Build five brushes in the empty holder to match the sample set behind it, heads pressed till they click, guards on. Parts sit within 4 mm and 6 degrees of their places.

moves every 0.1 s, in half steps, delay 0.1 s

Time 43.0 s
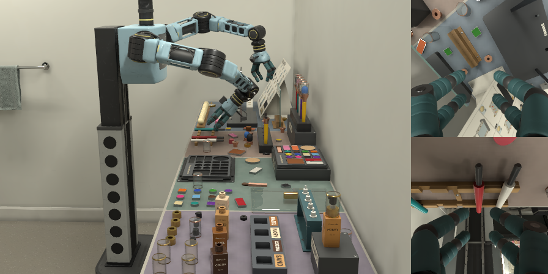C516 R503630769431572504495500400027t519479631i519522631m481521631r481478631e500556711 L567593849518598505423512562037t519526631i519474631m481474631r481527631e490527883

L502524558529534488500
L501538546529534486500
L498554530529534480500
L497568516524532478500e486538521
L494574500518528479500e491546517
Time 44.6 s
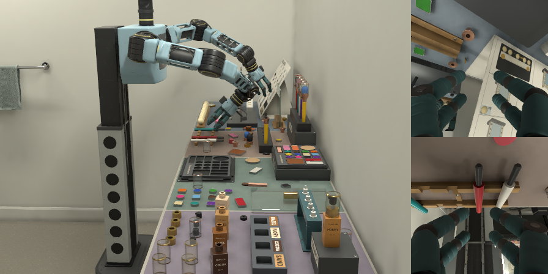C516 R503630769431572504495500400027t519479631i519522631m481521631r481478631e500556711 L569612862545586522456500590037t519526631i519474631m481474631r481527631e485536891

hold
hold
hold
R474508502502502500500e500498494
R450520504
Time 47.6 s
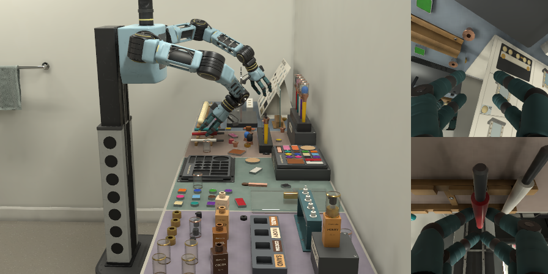C516 R494635770435576502497501400011t519487631i519515631m481509629r481492629e500557708 L569611861545586522456500590037t519526631i519474631m481474631r481527631e485536890

R521462508500472470500t500501499i500498499m500504501r500496501
R529464510502468468500r500497501
R537466511505468465500i500498500m500502501 L498498498
R543468511507466465500t500501500
R547472513509468465500t500503499i500495498m500498499r500502499
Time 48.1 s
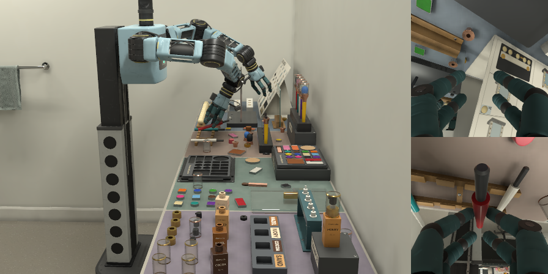C516 R500628772453588492517501402012t519487631i519515631m481513630r481488630e502547711 L569612861545586522456500590037t519526631i519474631m481474631r481527631e485536891

R551472512509468465500i500494498m500497499r500503499
R555474512512468467500i500495498
R555476510514466467500i500496499m500499500r500501500
R557476510516466469500i500497499m500501500
R559478508518466469500t500502500m500502501r500498501
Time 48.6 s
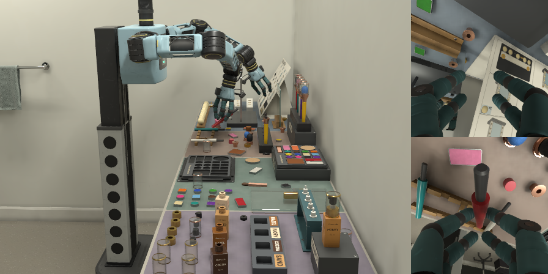C516 R513623775479597491541501409012t519487631i519515631m481511629r481490629e502540712 L569612861545586522456500590037t519526631i519474631m481474631r481527631e485536890

R559478508520466470500t500501500i500498499e497478486
R559480508520466472500m500502501r500498501
R561480507522466472500r500498501
R559482506522466474500i500499500
R559484506524466476500t500501500m500501500
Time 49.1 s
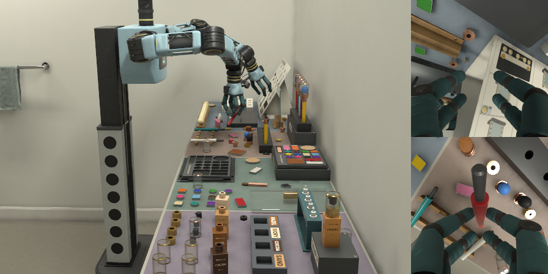C516 R526619777500600503564503423012t519487631i519515631m481513630r481488630e501536709 L569611861545586522456500590037t519526631i519474631m481474631r481527631e485536890

R556486504526466476500m500501500r500499500
R556488504526464478500
R554488504526464478500m500501500
R555490506529466480500
R553494506531466480500e492532469
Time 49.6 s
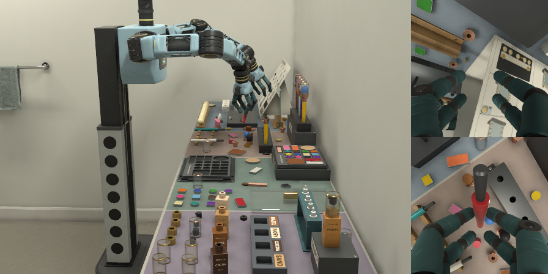C516 R539616779513596524582503443013t519487631i519516631m481514630r481487631e500538701 L569611861545586522456500590037t519526631i519474631m481474631r481527631e485536890

R551498506531468482500e492536475
R551504508533468482500e493544481
R547510511533468484500
R545516515535470483500
R542526521537472483500
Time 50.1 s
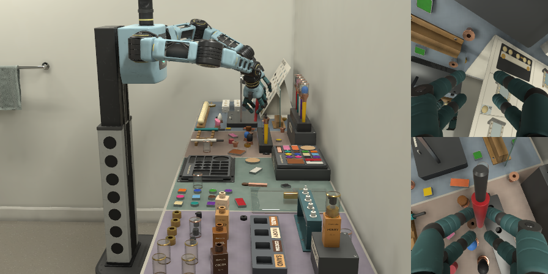C516 R552616782515584552595503468013t519487631i519516631m481514630r481487631e498549696 L569611861545586522456500590037t519526631i519474631m481474631r481527631e485536891

R534534524537476483500
R526540526533482486500
R516534521525490488500
R507522512
hold
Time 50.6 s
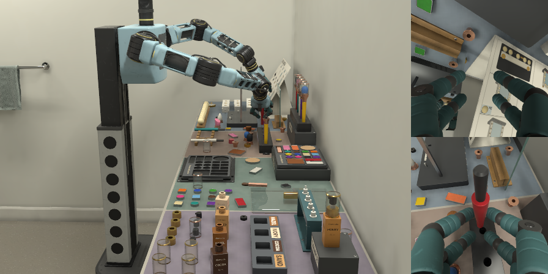C516 R558623787515570570598499480013t519487631i519516631m481514630r481487631e495564699 L569612861545586522456500590037t519526631i519474631m481474631r481527631e485536891

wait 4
R496498500
hold
hold
hold
R499502484
R500506474498500502500
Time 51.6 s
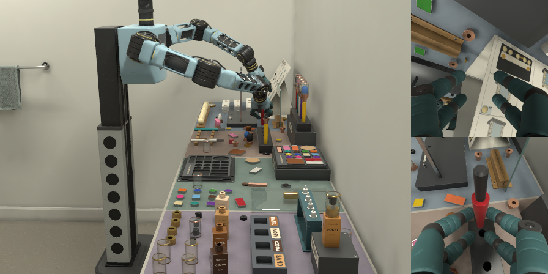C516 R558624788515570570598499480013t519487631i519516631m481514630r481487631e495564699 L569611861545586522456500590037t519526631i519474631m481474631r481527631e485536891

R500514474
R499522484
R500526494
R498526498
hold
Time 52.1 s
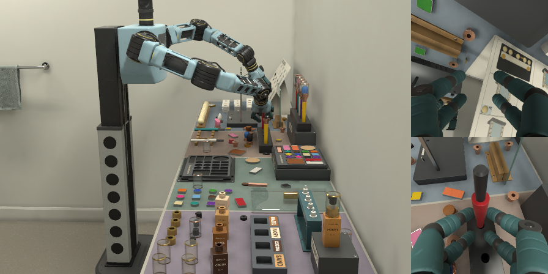C516 R558627784514570570598500480013t519487631i519516631m481514630r481487631e494566698 L569611861545586522456500590037t519526631i519474631m481474631r481527631e485536891

R498508498
hold
hold
hold
R498508498
R498516498
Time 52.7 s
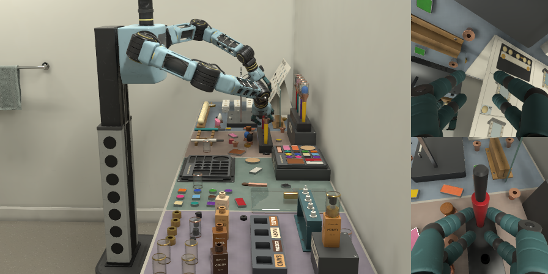C516 R558630784514570570598500480013t519487631i519516631m481514630r481487631e494568699 L569611861545586522456500590037t519526631i519474631m481474631r481527631e485536891

R496522498
R496520498i500499500
R496514498t500501500
R498506498t500499500i500501500m500501500r500499500
Rt500496500i500503500m500504500r500496500
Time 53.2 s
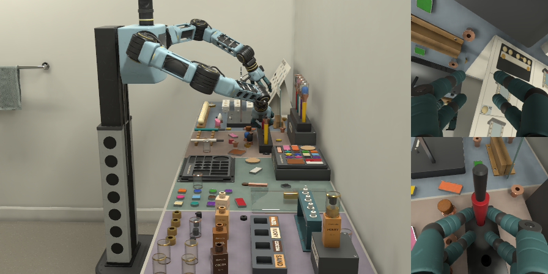C516 R558634784514570570598500480013t519487631i519516631m481514630r481487631e493570701 L569612861545586522456500590037t519526631i519474631m481474631r481527631e485536891

Rt500494500i500506500m500506500r500494500
Rt500493500r500493500
Ri500503500
hold
Rm500501501
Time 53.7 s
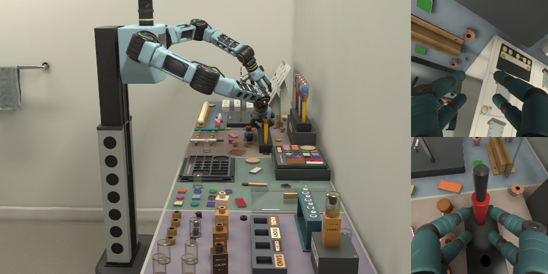C516 R558634784514570570598500480026t519480631i519521631m481520631r481481631e493570701 L569612861545586522456500590037t519526631i519474631m481474631r481527631e485536891

hold
hold
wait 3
R498496496t500499500i500501500m500501500r500499501 L496502498
R494478478 L492520499498508502500
R487458461496498500500e499468458 L488542497496516502500
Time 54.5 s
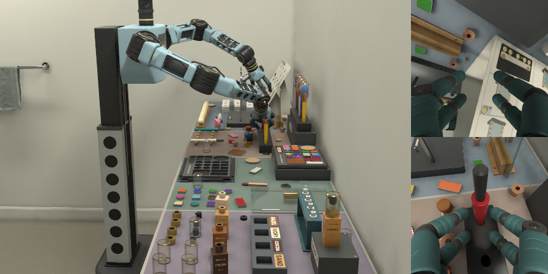C516 R558634784514570570598500480027t519478631i519522631m481521631r481479631e493570700 L568612861545586522456500590037t519526631i519474631m481474631r481527631e485536891

R472446444486498501500r500499500e500444440 L486564495496522502500e494532506
R451446439474498504500 L485578493498524500500e500542502
R431452433466500505500 L491576491502520500500
R414458428464500503500 L495562490504516498500
R406468421462498503500 L499538492
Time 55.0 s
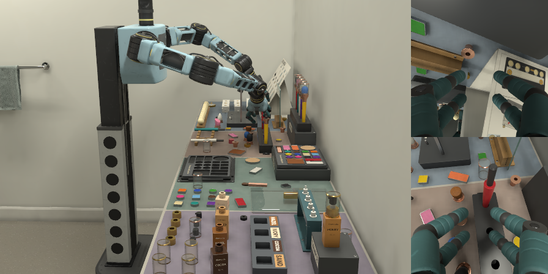C516 R552624774513578561598498481028t519478631i519522631m481522631r481478631e493558688 L567625860546587515469501595037t519526631i519474631m481474631r481527631e485542891

R403474415464496505500
R407480411464496507500
R413486406464494507500e462454449
R419490404465494509500
R422492400465492509500
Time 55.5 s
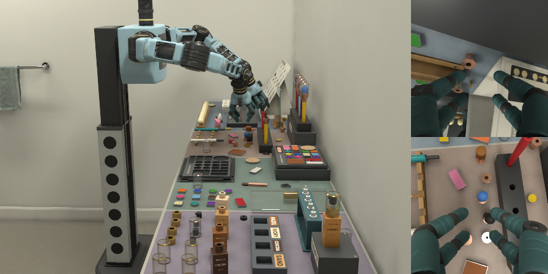C516 R532619755511592538599495483028t519478631i519522631m481522631r481478631e485545674 L567630859548587514472500596037t519526631i519474631m481474631r481527631e486544890

R426494395467492511500
R428494393467490511500
R430494393467490511500e449482462
R430494397467492509500e447484464
R433494411472494506500e445488466
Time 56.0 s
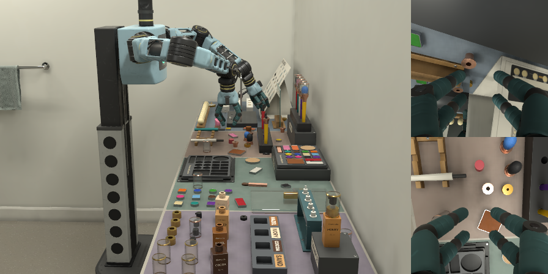C516 R517618733504599516600497490028t519478631i519522631m481522631r481478631e473540664 L567630859548587514472500596037t519526631i519474631m481474631r481527631e486544890

R442494428476496506500
R461494455
R478498480490498503500
hold
hold
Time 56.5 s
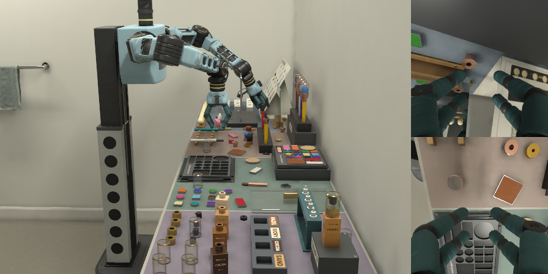C516 R506617719501600501600499493028t519478631i519522631m481522631r481478631e464539658 L567630859548587514472500596037t519526631i519474631m481474631r481527631e486544890

hold
R498498498
L506504496
L523514488
L535528483
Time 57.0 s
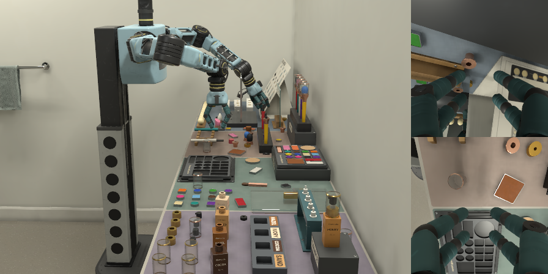C516 R506617719501600500600499494028t519478631i519522631m481522631r481478631e464539658 L568630859548587514472500596037t519526631i519474631m481474631r481527631e487545889

L537540483
L527544486
L513546491
L504536498
hold
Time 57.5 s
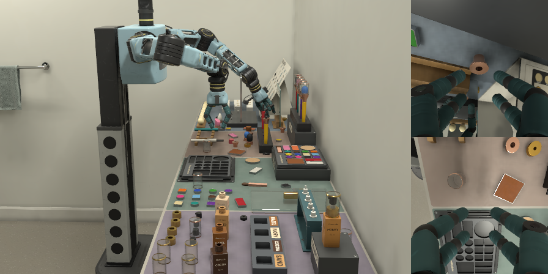C516 R506617719500600500600500494028t519478631i519522631m481522631r481478631e464539658 L574638856547587514472500596037t519526631i519474631m481474631r481527631e493549883

hold
L498506502
Lt500494500i500506500m500504501r500495501
Lr500495500
Lr500495500
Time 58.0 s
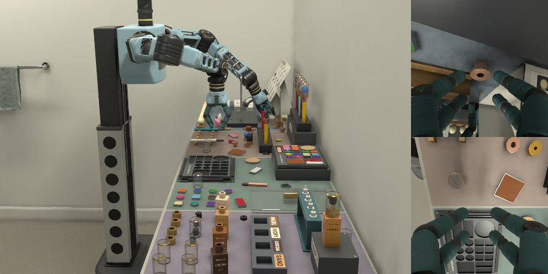C516 R506617718501600500600499494028t519478631i519522631m481522631r481478631e465539658 L574640856548586513472500596035t519525631i519474631m481475630r481526631e493550882

Lt500498499i500503499m500502500
Lt500495498i500508498m500507498r500492498
Lt500499500i500501500m500503500r500498500
Li500501500m500500501
L498502502t500497499i500506498m500501500r500497499
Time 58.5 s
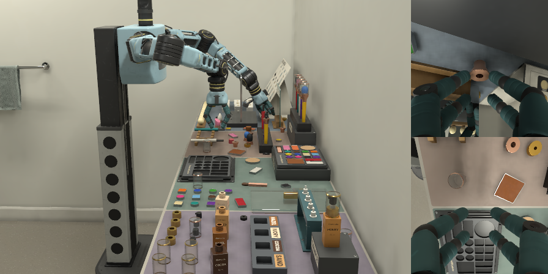C516 R506617718500600500600500494028t519478631i519522631m481522631r481478631e465539658 L574641856548587514473500596025t519520631i519480631m481481630r481519631e494550882

Lt500493498i500511497m500505499r500492498
Lt500495498i500508497m500502499r500495498
L498496502t500497500i500506499m500500501r500498500
L496470500500502500500i500504499m500496501r500502501e496478506
L494440498500508500500t500498500i500503499m500498501r500503501
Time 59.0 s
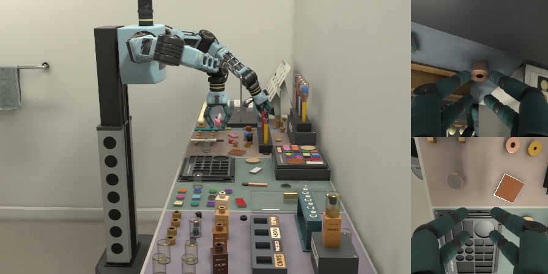C516 R506617718500600500600500494028t519478631i519522631m481522631r481478631e465539658 L574641856548587514472500596023t519520631i519481631m481483630r481514629e494550882

L481408491494520504500i500503499
L469390484491530509500t500498499i500502499m500499500r500503500
L460382473487536511500
L455382463485538513500t500499500i500502500r500502501
L454386451485536515500t500499500
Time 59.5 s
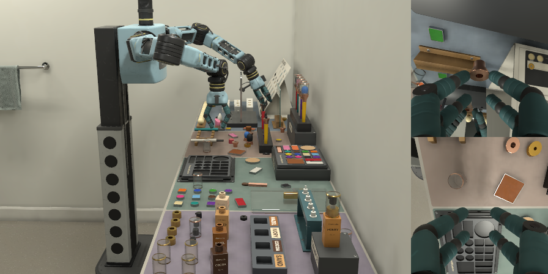C516 R506617719500600500600500494028t519478631i519522631m481522631r481478631e465538658 L569620853545589501489504599024t519520631i519480631m481481630r481518630e486541890

L455390439487536517500
L460398425491532517500m500499500e498468498
L463408410495530514500e515466485
L468422396497524512500e532462470
L475438384501520508500
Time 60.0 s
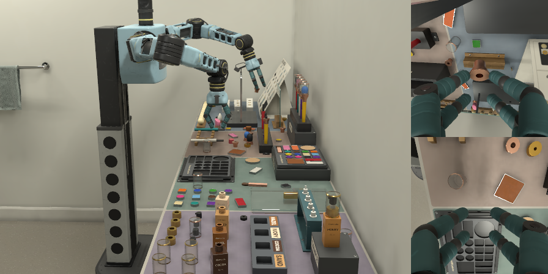C516 R506617719500600500600500494028t519478631i519522631m481522631r481478631e465539658 L560599838534593485512512599024t519520631i519480631m481480630r481519631e482535893

L481456375502516504500
L488472369504514500500r500501500
L492486368506510498500
L496496366506508494500e564478413
L496506368505506492500e561480403
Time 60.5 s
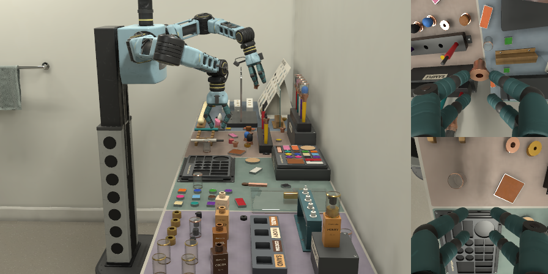C516 R506617719500600500600500494028t519478631i519522631m481522631r481478631e465539658 L558591811530594485522509597024t519520631i519480631m481480630r481519631e493528881

L498512368503506490500e555486400
L498516368503506488500
L500520370503506486500
L500522370501506486500
L500524370501506486500e529512383
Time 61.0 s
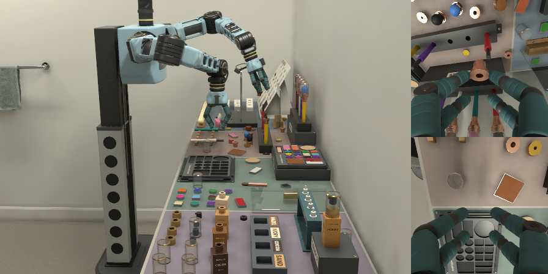C516 R506617718500600500600500494028t519478631i519522631m481522631r481478631e465539658 L558594782537592487527503596024t519520631i519480631m481480630r481520631e505526859

L498524372499506484500
L499524374499506484500
L498522388497506486500
L499518408497506488500
L498510444
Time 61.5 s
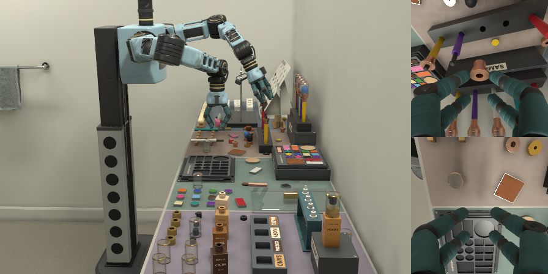C516 R506617718501600500600500494028t519478631i519522631m481522631r481478631e465538658 L558600753546588485532500595024t519520631i519480631m481480630r481520631e509531831

hold
hold
hold
hold
hold
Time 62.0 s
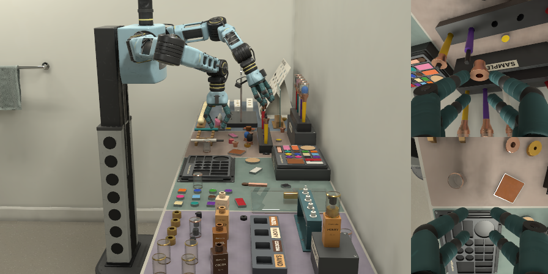C516 R506617718500600500600500494028t519478631i519522631m481522631r481478631e465538658 L558601750547587484532500595024t519520631i519480631m481480630r481520631e509532828

hold
L498500502
L498500506
hold
hold
hold
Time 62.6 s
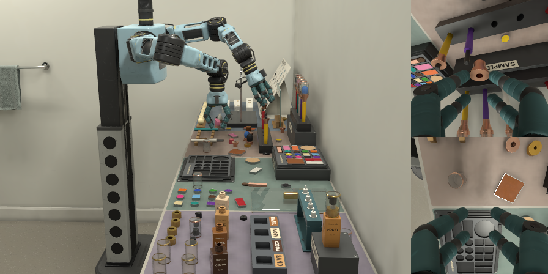C516 R506617718500600500600500494028t519478631i519522631m481522631r481478631e465538658 L559601750547587484532500595024t519520631i519480631m481480630r481520631e509532829

hold
L502500478
L505504458e492512452
L503512460498500498500
L500522478
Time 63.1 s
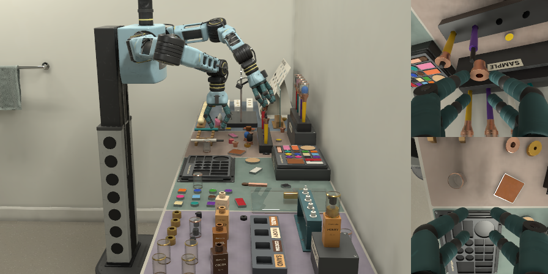C516 R506617718500600500600500494028t519478631i519522631m481522631r481478631e465539658 L559601746547587484532500595024t519520631i519480631m481480630r481520631e509533825

L498532494
L496540502
L496542504
L496540502500500500500t500499500i500501500
L498526502
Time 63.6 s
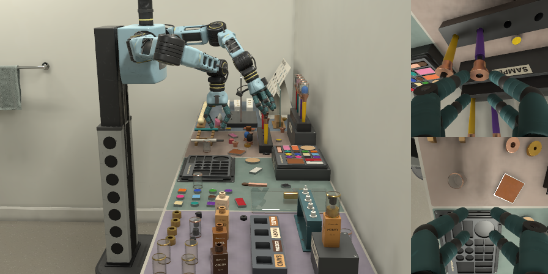C516 R506617718501600500600500494028t519478631i519522631m481522631r481478631e465539658 L559610744548586484532500595024t519520631i519480631m481480630r481520631e509538821

L498512502t500501500i500499500m500499500r500501500
Lt500504500i500497500m500496500r500504500
Lt500506500i500495500m500494500r500506500
Li500495500m500496501
hold
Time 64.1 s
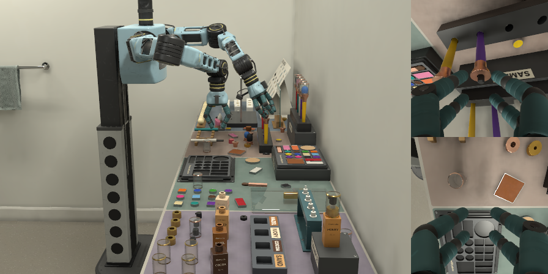C516 R506617718501600500600500494028t519478631i519522631m481522631r481478631e465539658 L559612744548586484532500595032t519524631i519476632m481476630r481523631e509539821

Lr500502500
Lm500499500
hold
hold
hold
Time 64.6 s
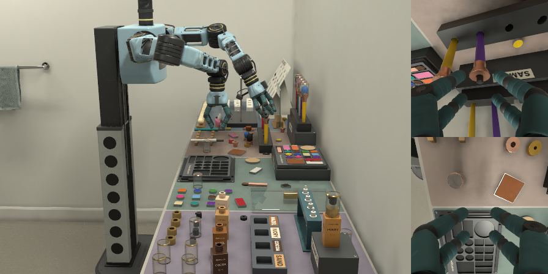C516 R506617718500600500600500494028t519478631i519522631m481522631r481478631e465539658 L559612744548586484532500595036t519526631i519474632m481474631r481526631e509539821

hold
hold
hold
hold
hold
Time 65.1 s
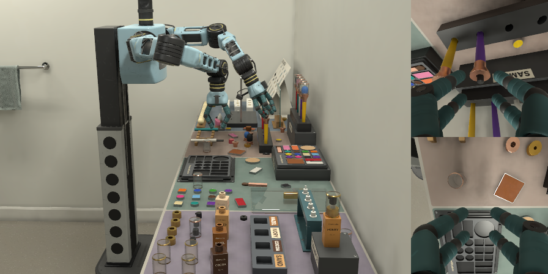C516 R506617718500600500600500494028t519478631i519522631m481522631r481478631e465539658 L559612744548586484532500595036t519526631i519474632m481474631r481526631e509539821

hold
Rt500501500i500499500r500501500 L482474507500498500500t500498500i500503499m500502500r500498500
L471450512500496500500t500495499i500508498m500507499r500493499e501464514
L469444514500486500500t500496500i500504500m500504500r500496500e497456512
L475456516500474498500t500496499i500505499m500504499r500495499
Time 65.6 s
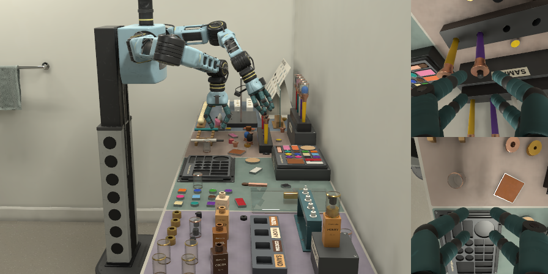C516 R506617718500600500600500494027t519479631i519522631m481522631r481478631e465539658 L557607745548586484531500595030t519523631i519477631m481477631r481523631e509536823

L483470519500464498500t500500501i500499500m500499500r500500501
L488480525500456500500t500499500i500499500m500500501
L490486533498452500500t500501500i500499500r500501500
L491488541498452500500t500500499
L491492547500452500500
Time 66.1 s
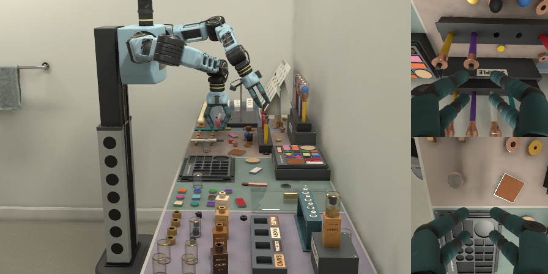C516 R506617718500600500600500494027t519479631i519521631m481522631r481479631e465539658 L554602750551586498502501600027t519522631i519478631m481478631r481522631e508531822

L492496551500452502500
L492498555500450502500e500496500
L492502557498450502500e500494506
L492504557500452500500m500500499
L490506557500452500500
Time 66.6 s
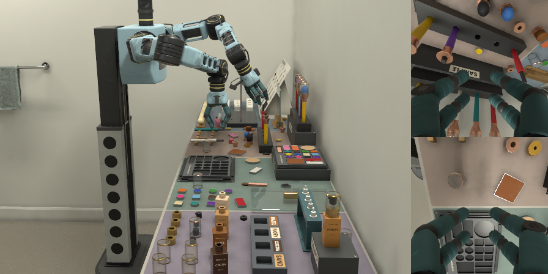C516 R506617718500600500600500494027t519479631i519521631m481522631r481479631e465539658 L553601761547587516466501594027t519522630i519478631m481478632r481522631e508529823

L486506557500452500500
L484508557498450502500
L482508557498452502500
L482510555500452502500
L480510554500452500500
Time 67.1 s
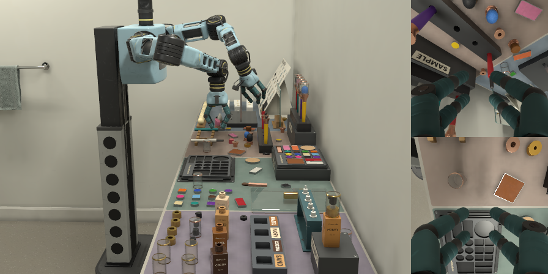C516 R506617718500600500600500494027t519479631i519521631m481522631r481479631e465539658 L550603773538587531435502576027t519522630i519478631m481478631r481522631e509530826

L478510552500450500500
L474510550500450500500e503504510
R498498504500502500500 L471512546500452500500
R497496510496510500500 L469512544502452500500
R497494518490520503500 L471512540502454500500
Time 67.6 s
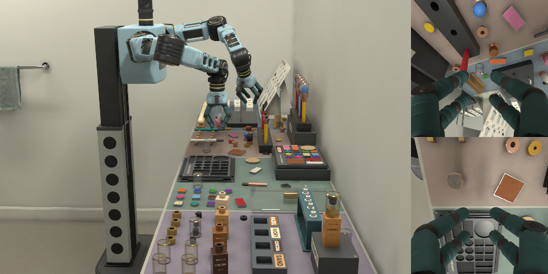C516 R506617718500600500600500493027t519479631i519521631m481522631r481479631e465539658 L545606784525587542412502548027t519522630i519478631m481478631r481522631e509531830

R497494516490518503500 L478508530502468500500
hold
L494500506500494500500
hold
hold
